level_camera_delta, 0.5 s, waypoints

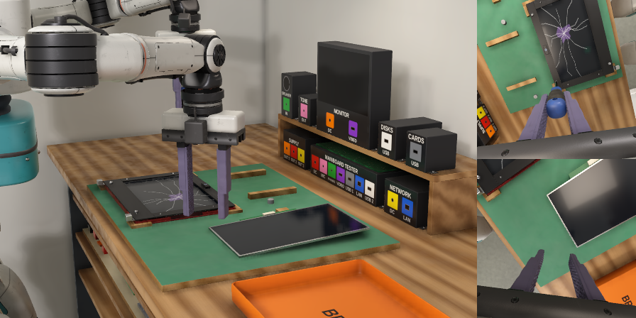R -61 391 1165, 0 100 0, 95 0 -30, 50. L -119 300 1634, 0 100 0, -98 0 -20, 31. Base. Camera 489, 0 25 97, 100 2 0

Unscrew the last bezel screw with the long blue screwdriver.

R500500500 L500503500500376500469 B500500500
